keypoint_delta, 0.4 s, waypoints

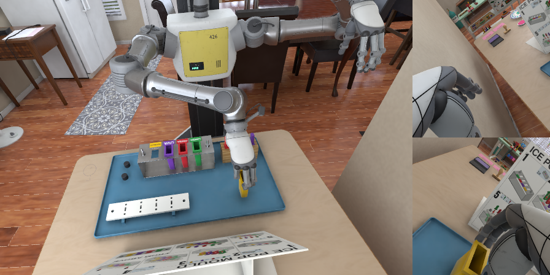R 84 565 427, 0 100 0, 13 0 -99, 49, tips 13 17 134, 26 82 135, 7 82 135, -11 44 68. L 421 318 663, 0 100 0, -12 0 99, 104, tips 9 10 133, 25 -112 135, 7 -113 135, -11 -113 131. Base. Camera 1403, -4 68 73, 100 6 0

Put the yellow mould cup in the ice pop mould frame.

R430440529502500488498500516t502524496i499488498m499487497r500501495 L500499501500501500500500500 B500500500
